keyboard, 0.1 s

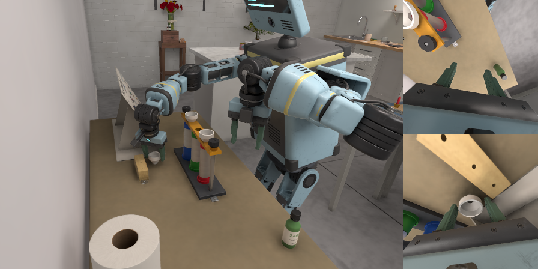R -169 589 967, 7 97 21, -95 0 30, 62. L 145 370 708, 0 100 0, 91 0 -42, 63. Base. Camera 1513, 2 45 89, 100 -4 0

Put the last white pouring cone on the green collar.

R> d1 x17
